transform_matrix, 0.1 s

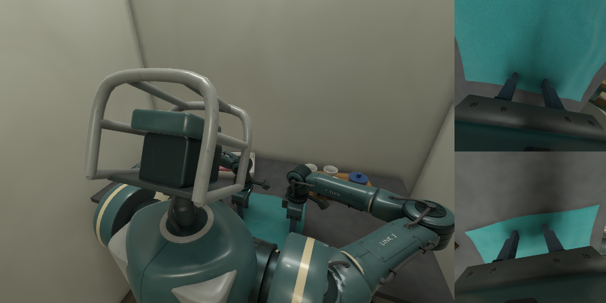R 395 -142 13, 0 0 -100, -100 -9 0, 48. L 380 50 13, 0 0 -100, -100 -7 0, 48. Base. Camera -189 -224 635, 76 44 -49, 47 -88 -6
right matrix: 0.094 -0.996 0.001 0.395 -0.996 -0.094 -0.002 -0.142 0.002 -0.001 -1.000 0.013; gripper: 0.048
left matrix: 0.074 -0.997 0.001 0.380 -0.997 -0.074 0.005 0.050 -0.005 -0.001 -1.000 0.013; gripper: 0.048
base: 0.000 0.000 0.000

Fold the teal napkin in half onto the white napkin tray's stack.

right matrix: 0.094 -0.996 -0.002 0.395 -0.996 -0.094 -0.002 -0.142 0.002 0.002 -1.000 0.011
left matrix: 0.073 -0.997 -0.002 0.380 -0.997 -0.073 0.005 0.050 -0.005 0.002 -1.000 0.011
